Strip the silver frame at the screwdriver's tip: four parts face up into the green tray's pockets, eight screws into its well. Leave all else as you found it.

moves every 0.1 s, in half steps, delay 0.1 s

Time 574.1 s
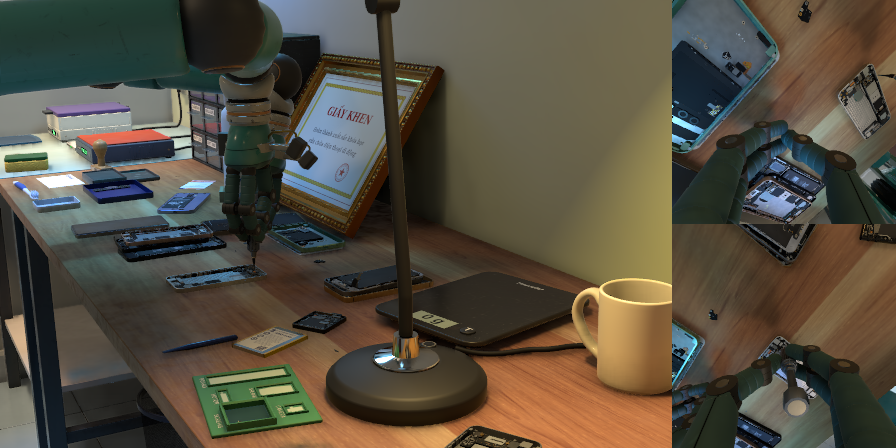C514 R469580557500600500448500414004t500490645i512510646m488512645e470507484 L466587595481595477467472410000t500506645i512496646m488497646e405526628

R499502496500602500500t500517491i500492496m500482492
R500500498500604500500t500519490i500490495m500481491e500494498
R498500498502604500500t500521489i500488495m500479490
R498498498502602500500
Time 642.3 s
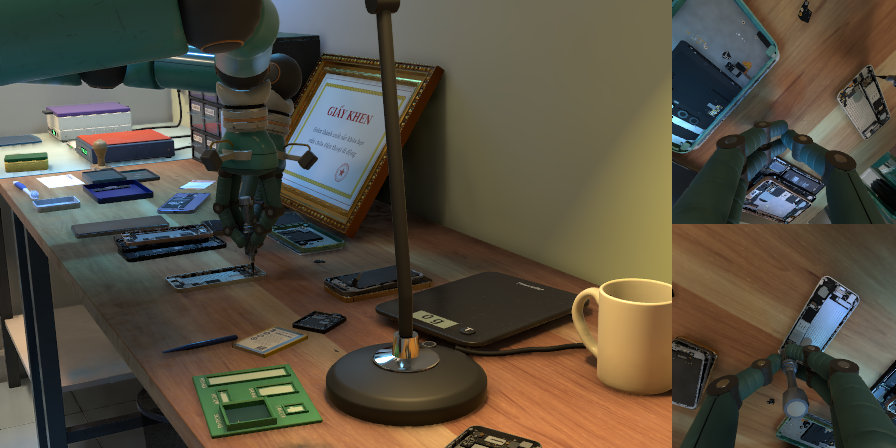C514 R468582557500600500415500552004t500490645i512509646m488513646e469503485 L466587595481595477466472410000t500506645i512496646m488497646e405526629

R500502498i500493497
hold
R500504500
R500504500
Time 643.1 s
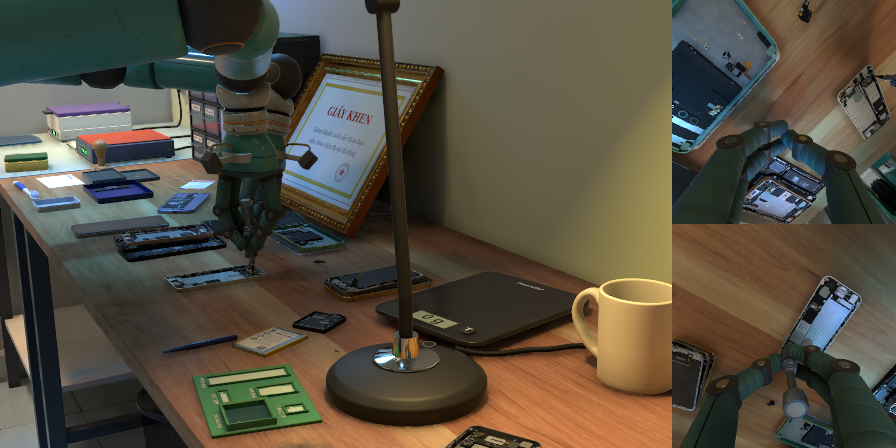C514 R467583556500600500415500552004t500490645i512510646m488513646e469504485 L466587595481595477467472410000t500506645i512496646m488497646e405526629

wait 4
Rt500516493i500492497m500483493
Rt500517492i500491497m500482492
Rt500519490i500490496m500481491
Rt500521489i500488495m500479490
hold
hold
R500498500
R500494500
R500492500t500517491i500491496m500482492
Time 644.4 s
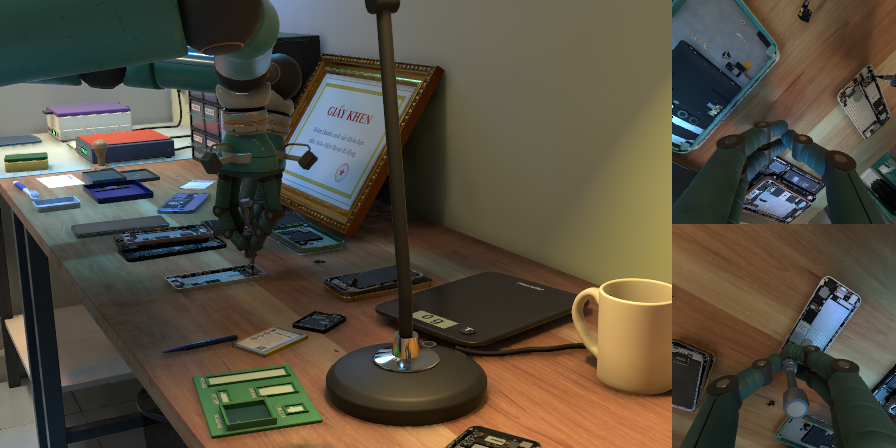C514 R467583556500600500415500552003t500491645i512509646m488513646e469504485 L466587595481595477467472410000t500506645i512496646m488497646e405526629

Rt500514493i500493497m500484493
R500498502
R503500504
hold
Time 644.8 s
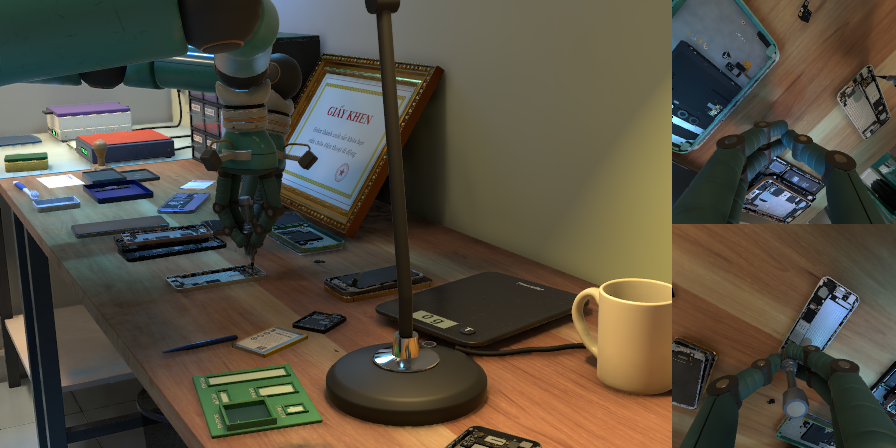C514 R468582557500600500415500552004t500490645i512509646m488513646e469503485 L466587595481595477466472410000t500506645i512496646m488497646e405526629

R500502502
R500504500
R500506500
hold
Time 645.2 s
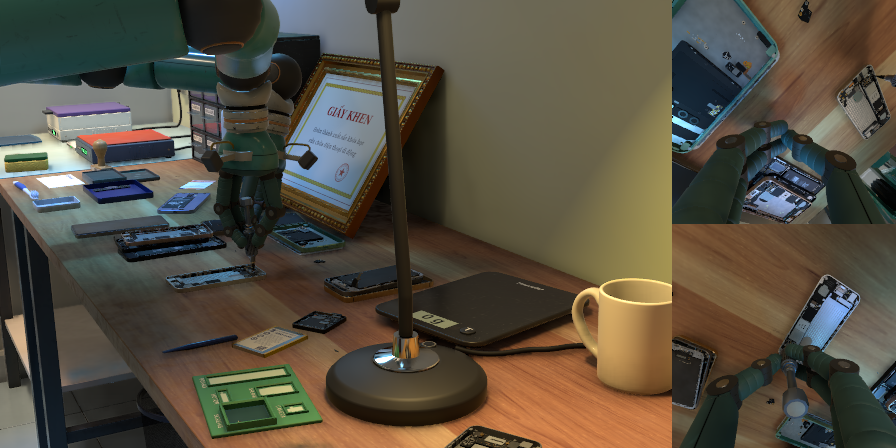C514 R468583557500600500415500552004t500490645i512509646m488513646e469504485 L466587595481595477467472410000t500506645i512496646m488497646e405526629

R500504500t500515493
Rt500516492i500492497m500483493
R500504500
Rt500519490i500490495m500481491
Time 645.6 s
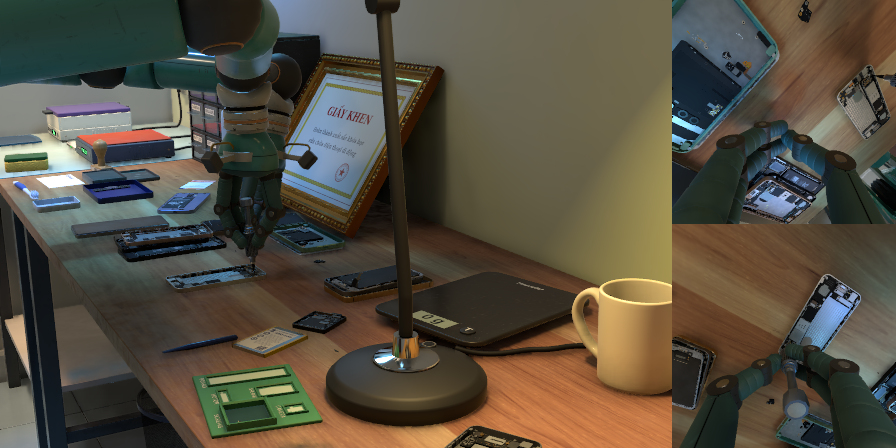C514 R468583557500600500415500552004t500490645i512509646m488513646e469504485 L466587595481595477467472410000t500506645i512496646m488497646e405526629

Rt500521489i500488495m500479490
hold
hold
hold
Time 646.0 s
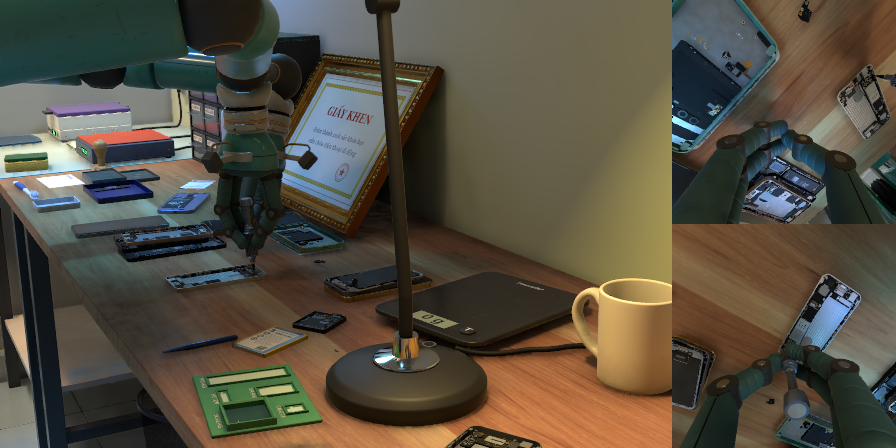C514 R468583557500600500415500552003t500491645i512509646m488513646e469504485 L466587595481595477467472410000t500506645i512496646m488497646e405526629

hold
hold
hold
hold
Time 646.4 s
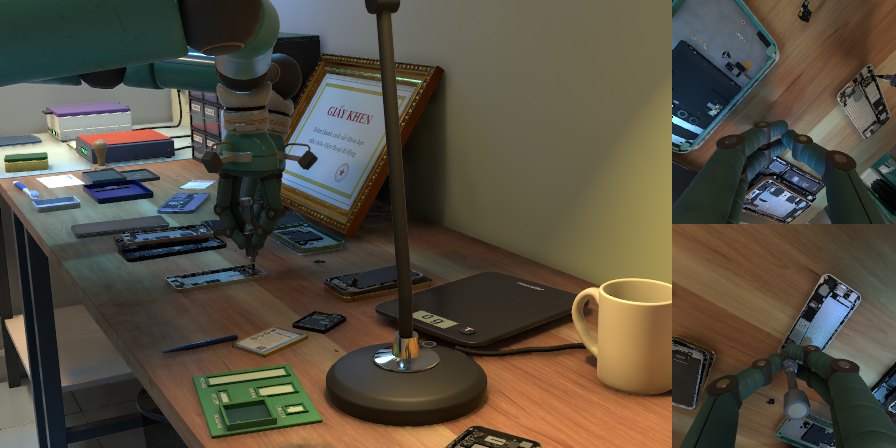C514 R468583557500600500415500552003t500491645i512509646m488513646e469504485 L466587595481595477466472410000t500506645i512496646m488497646e405526629

hold
hold
hold
R500502500
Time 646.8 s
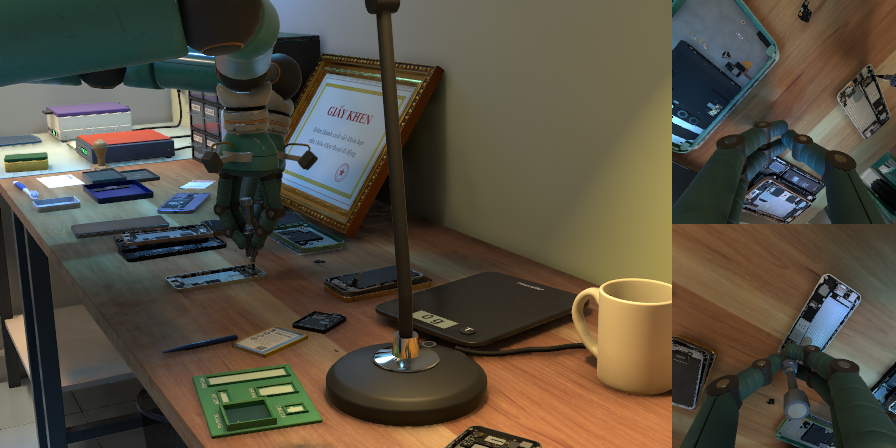C514 R468583557500600500415500552003t500491645i512509646m488513646e469504485 L466587595481595477466472410000t500506645i512496646m488497646e405526629

R500498500
hold
Rt500518490i500490496m500481491
R500502500t500514493i500494497m500484493
hold
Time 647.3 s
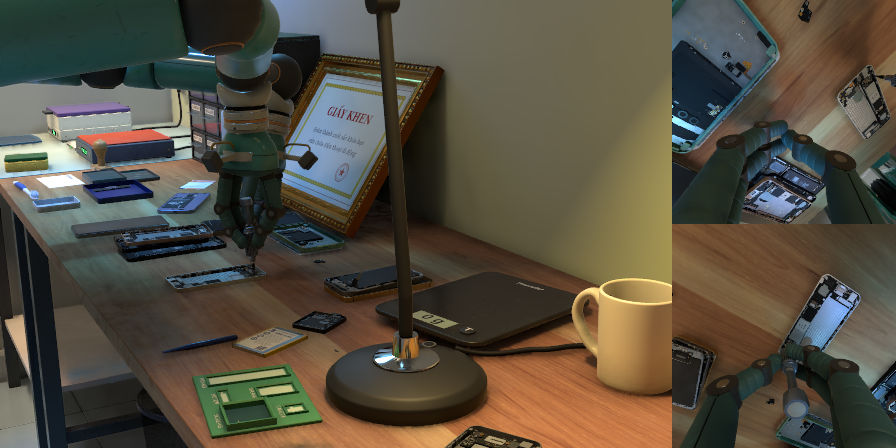C514 R468583557500600500415500552003t500491645i512509646m488513646e469504485 L466587595481595477467472410000t500506645i512496646m488497646e405526629

R500504500
hold
R500504500t500516492i500492497m500483492
Rt500518491i500491496m500481491
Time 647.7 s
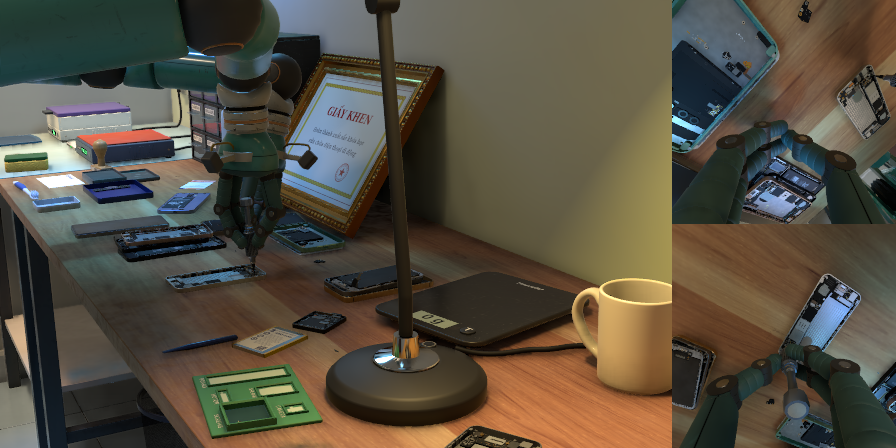C514 R468583557500600500415500552004t500490645i512510646m488513646e469504485 L466587595481595477466472410000t500506645i512496646m488497646e405526629

Rt500520490i500489496m500480491
Rt500521489i500488495m500479490
hold
hold
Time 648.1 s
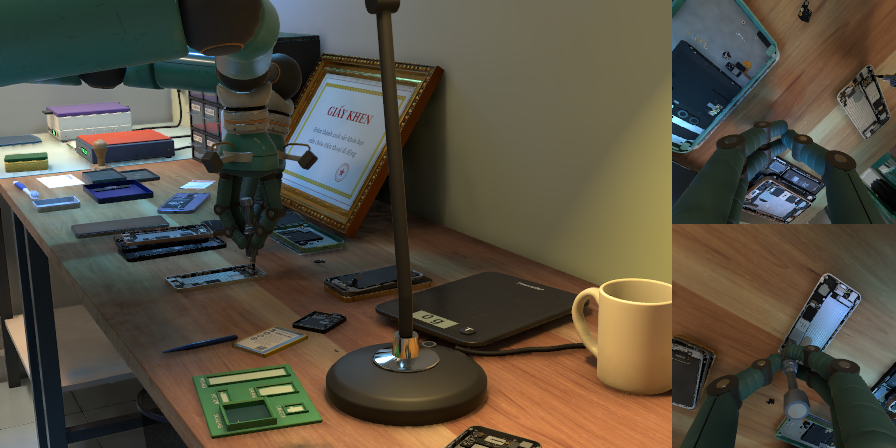C514 R468583557500600500415500552003t500491645i512509646m488513645e469504485 L466587595481595477467472410000t500506645i512496646m488497646e405526629

hold
hold
hold
hold
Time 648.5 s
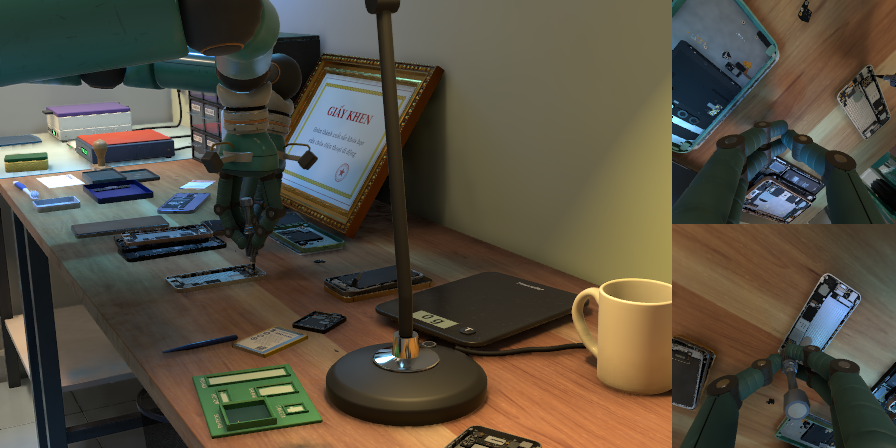C514 R468583557500600500415500552003t500491645i512509646m488513645e469504485 L466587595481595477467472410000t500506645i512496646m488497646e405526629

hold
hold
hold
hold
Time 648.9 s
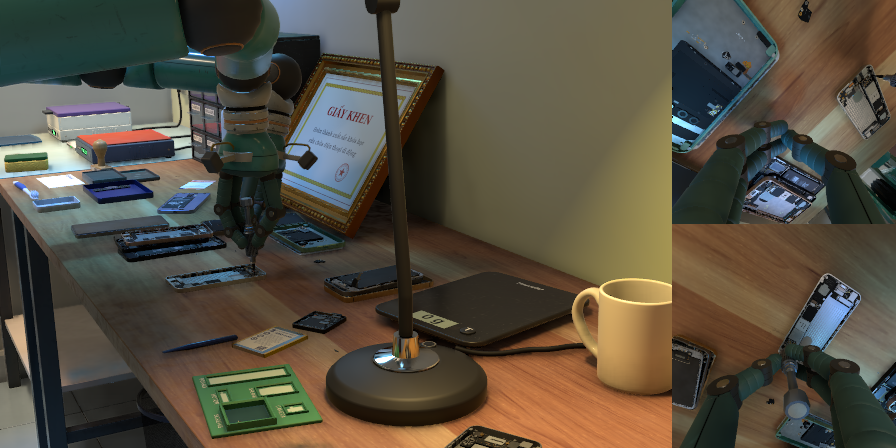C514 R468583557500600500415500552003t500491645i512509646m488513645e469504485 L466587595481595477466472410000t500506645i512496646m488497646e405526629

R500502500
R500498500
hold
R498500500t500515492i500493497m500483492
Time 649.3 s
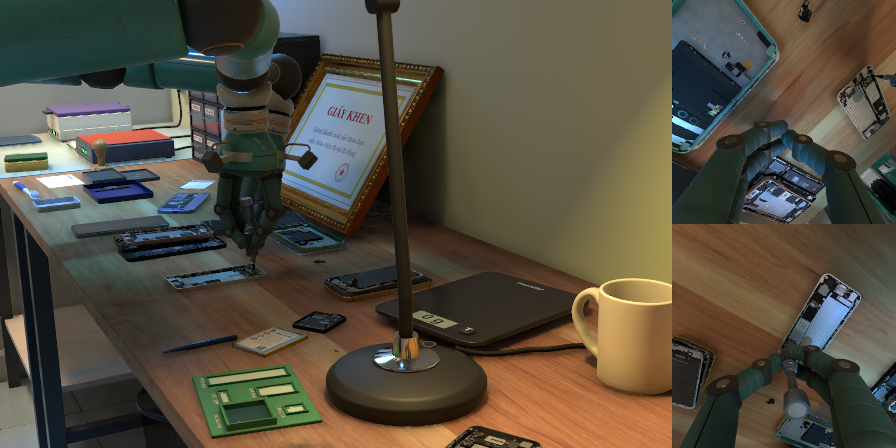C514 R468583557500600500415500552003t500491645i512509646m488513645e469504485 L466587595481595477467472410000t500506645i512496646m488497646e405526629

Rt500514493i500494498m500484493
R500502500
R500504500
hold
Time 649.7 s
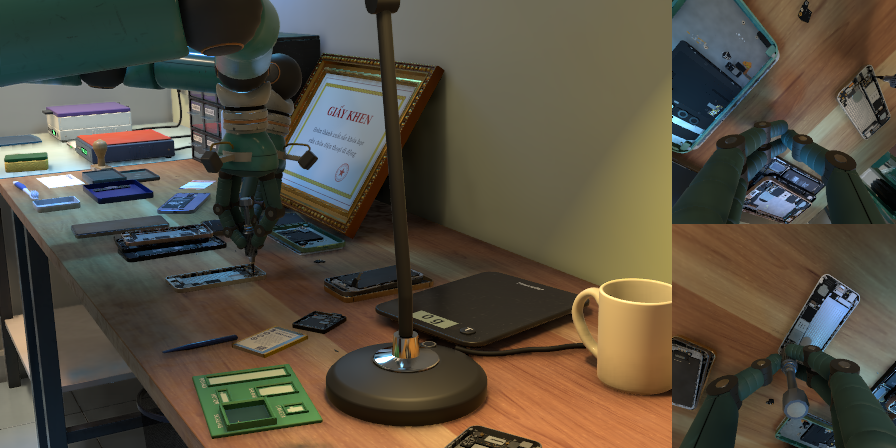C514 R468583557500600500415500552004t500490645i512510646m488513646e469504485 L466587595481595477466472410000t500506645i512496646m488497646e405526629

R500504498t500516492i500492497m500483492
Rt500518491i500491496m500481491
Rt500520489i500489495m500480490
R500504500t500521489i500488495m500479490
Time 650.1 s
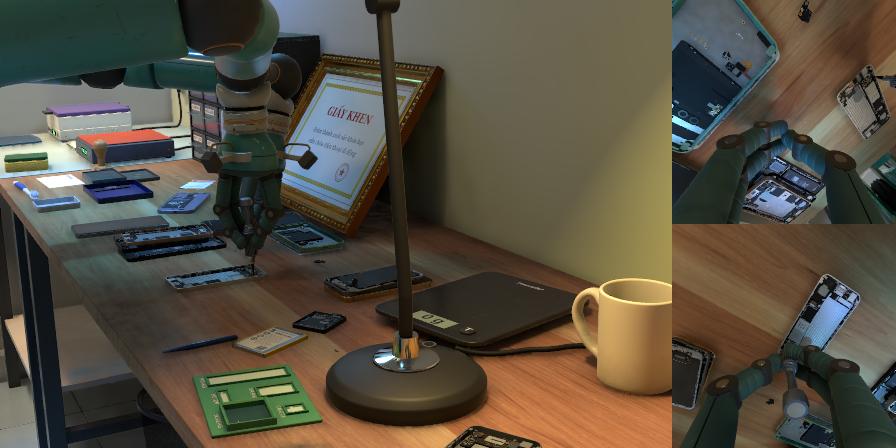C514 R468583557500600500415500552004t500490645i512509646m488513645e469504485 L466587595481595477467472410000t500506645i512496646m488497646e405526629

hold
hold
hold
hold
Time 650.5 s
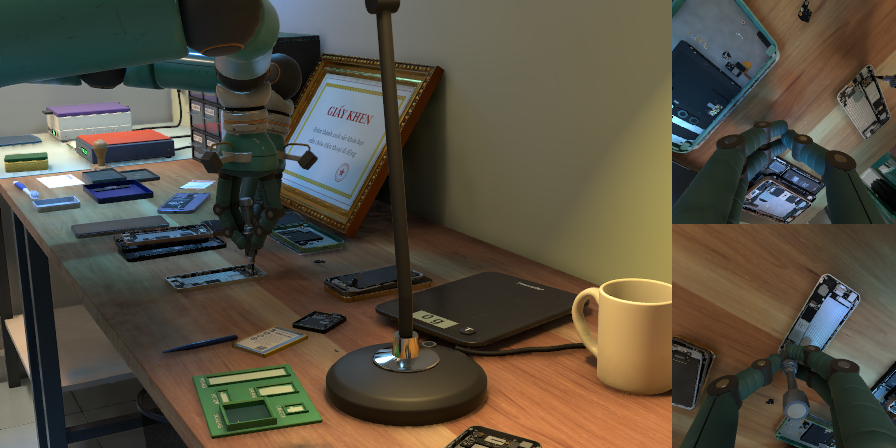C514 R468583557500600500415500552003t500491645i512509646m488512645e469504485 L466587595481595477466472410000t500506645i512496646m488497646e405526629

hold
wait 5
R500502500
R500500500
hold
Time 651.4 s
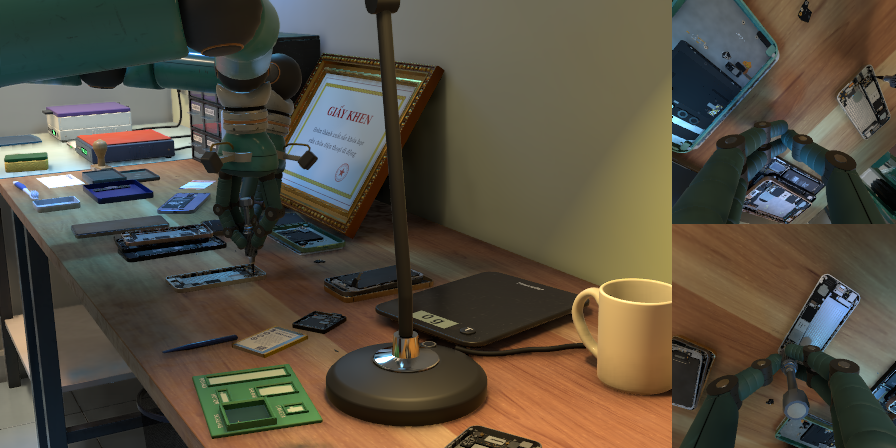C514 R468583557500600500415500552003t500491645i512509646m488512645e469504485 L466587595481595477466472410000t500506645i512496646m488497646e405526629

Rt500518490i500491496m500481491
Rt500514493i500494498m500484493
R500502498
R502504500
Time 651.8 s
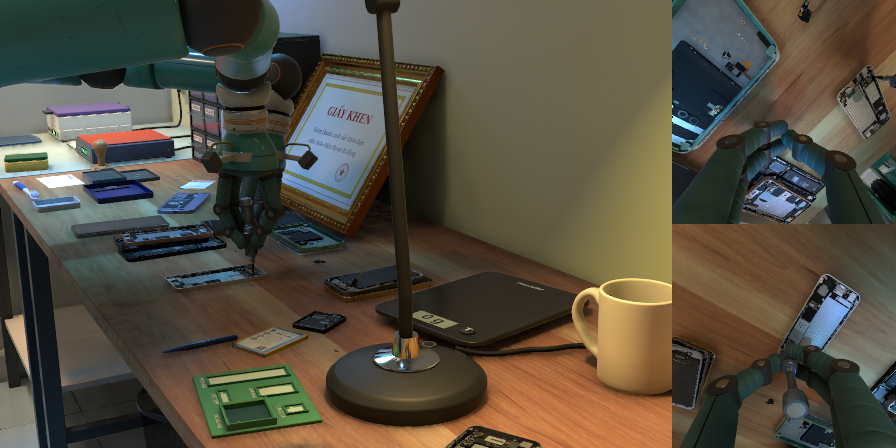C514 R467583557500600500415500552004t500490645i512509646m488513645e469504485 L466587595481595477466472410000t500506645i512496646m488497646e405526629

R502506500
Rt500517492i500492497m500482492
Rt500519490i500490496m500481491
Rt500521489i500488495m500479490
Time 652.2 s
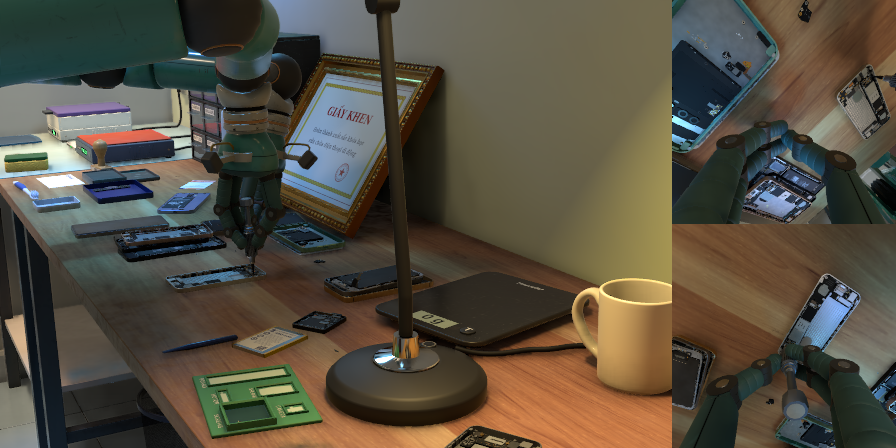C514 R468583557500600500415500552004t500490645i512509646m488512645e469504485 L466587595481595477466472410000t500506645i512496646m488497646e405526629

hold
Ri500489495
hold
hold
hold
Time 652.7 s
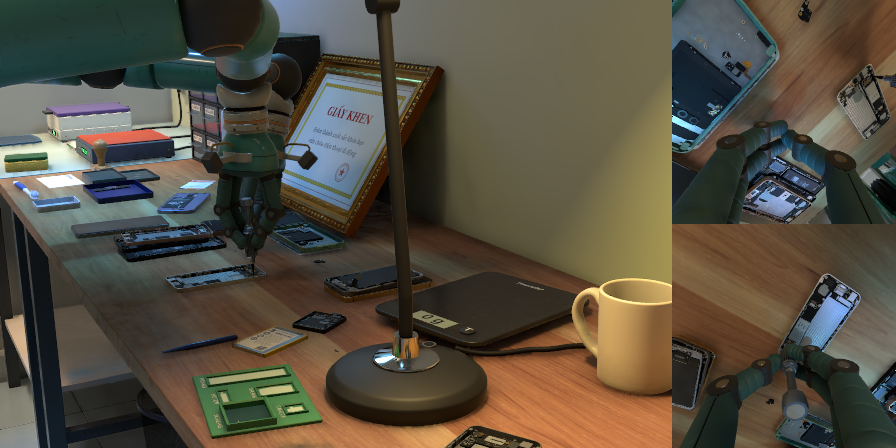C514 R468583557500600500415500552003t500490645i512509646m488512645e470504485 L466587595481595477467472410000t500506645i512496646m488497646e405526629

hold
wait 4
R500504498500496500500
R500504500500470500500
R502504500498442500500
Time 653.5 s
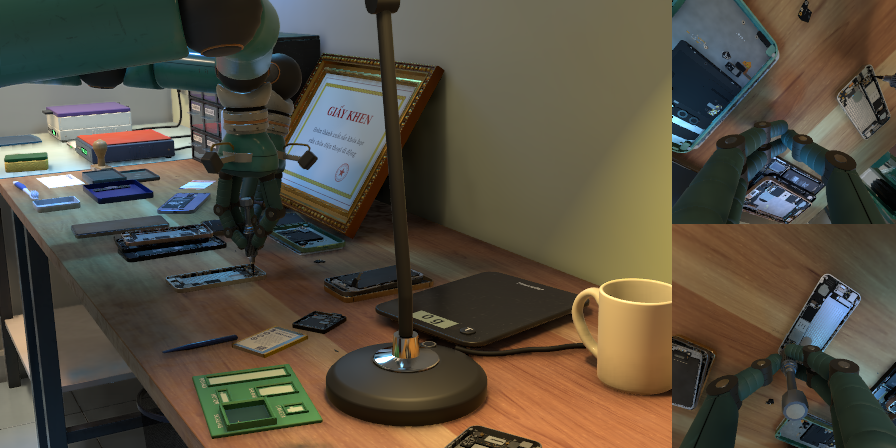C514 R468583557500600500414500551003t500490645i512509646m488512645e469504485 L466587595481595477466472410000t500506645i512496646m488497646e405526629

R502504502498418500500e500504502
R502504502500402500500
R502504502500396500500e500504502
R502504502498396500500
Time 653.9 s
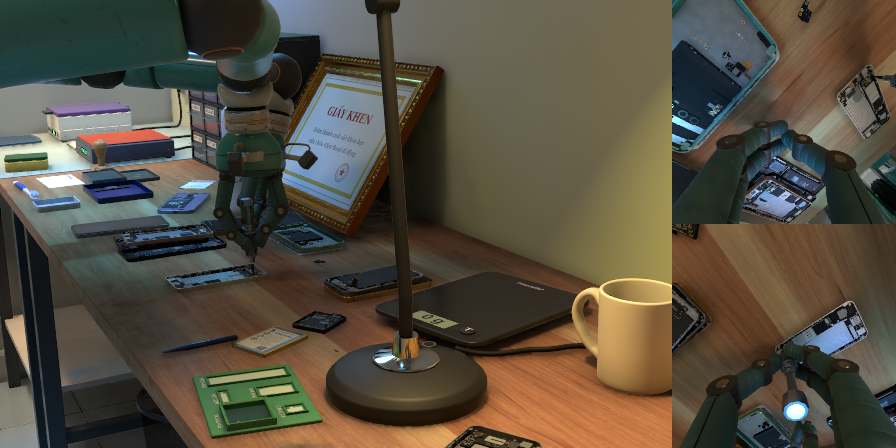C514 R468583557500600500400500499003t500490645i512509646m488512645e470505485 L466587595481595477466472410000t500506645i512496646m488497646e405526629

R503504504498396498500
R500504502500396500500e500504502
R500502502500396500500
R500502502500402500500
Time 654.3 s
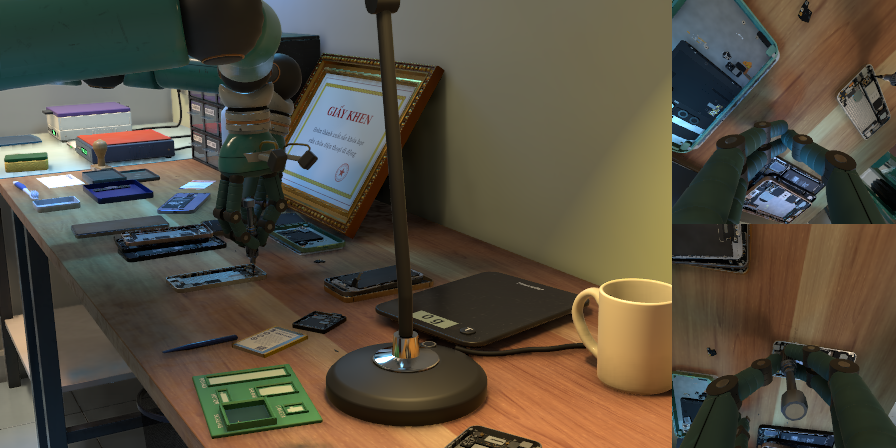C514 R468583558500600500435500424003t500490645i512509646m488512645e470506486 L466587595481595477466472410000t500506645i512496646m488497646e405526628

R500504502500438500500
R500504500500476500500
hold
hold
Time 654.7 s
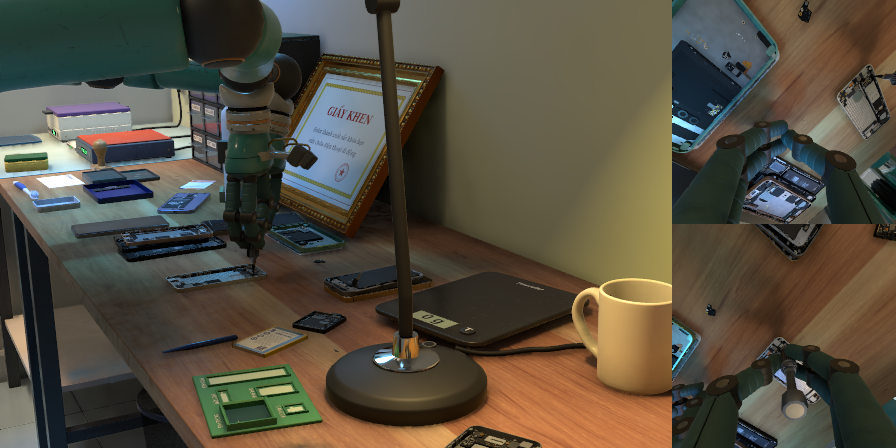C514 R468583558500600500468500405003t500490645i512509646m488512645e470507486 L466587595481595477466472410000t500506645i512496646m488497646e405526628

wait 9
R500498500
R500494500
Rt500519490i500491496m500481491
R502496500t500515493i500495498m500484493
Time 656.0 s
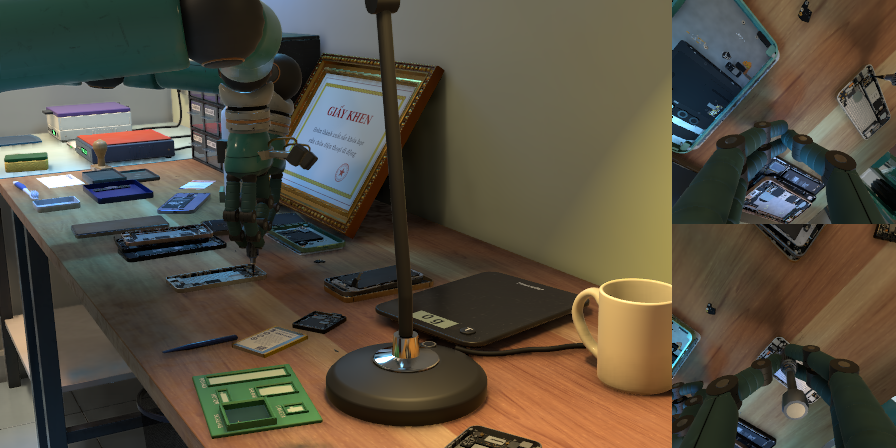C514 R468583558500600500468500405003t500490645i512509646m488512645e470507486 L466587595481595477467472410000t500506645i512496646m488497646e405526628

hold
hold
R500502500i500494498
hold
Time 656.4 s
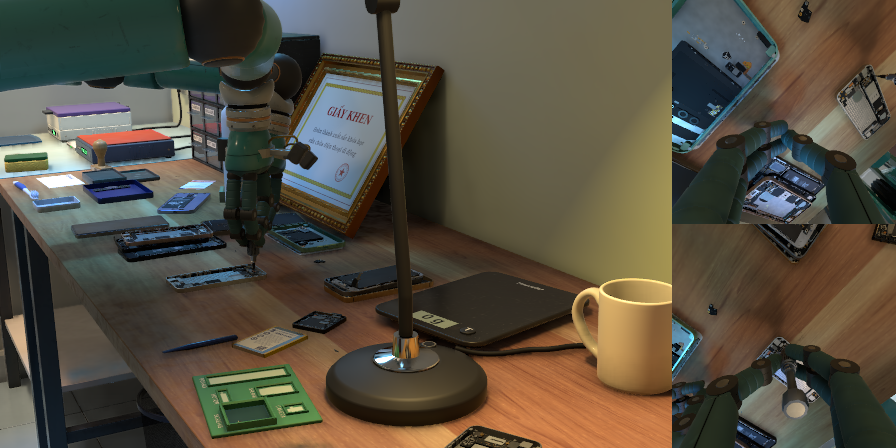C514 R468582558500600500468500405004t500490645i512510646m488513645e470507485 L466587595481595477466472410000t500506645i512496646m488497646e405526628

R500504500
R500504500
R500506500
hold
